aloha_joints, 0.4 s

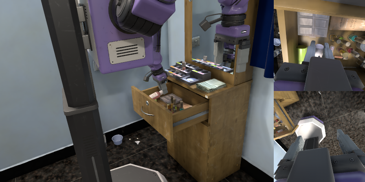R joints 153 47 26 135 -46 -69 77, 366 -214 919, 0 0 -100, 0 -100 0, 94. L joints 102 19 -2 110 -16 26 -12, 374 321 604, 24 -2 -97, 7 -100 3, 24. Torso joints 699. Base. Camera -116 -764 1159, 26 87 -41, 94 -33 -9
[1.778, 0.335, -0.037, 1.926, -0.281, 0.446, -0.216, 0.25, 2.678, 0.815, 0.455, 2.352, -0.811, -1.211, 1.343, 1.00, 0.699, 0.000, 0.000, 0.000]

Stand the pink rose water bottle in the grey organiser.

[2.000, 0.383, -0.098, 2.233, -0.536, 0.955, -0.391, 0.00, 2.679, 0.815, 0.454, 2.353, -0.811, -1.210, 1.343, 1.00, 0.699, 0.000, 0.000, 0.000]
